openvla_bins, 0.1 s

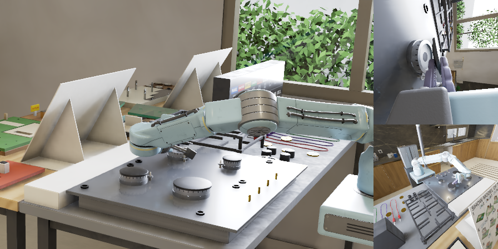R -32 55 1848, 41 8 91, 17 -99 1, 9. Base. Camera 585, 5 -97 -23

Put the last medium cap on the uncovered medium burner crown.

129 131 129 128 128 128 17 128 128 128
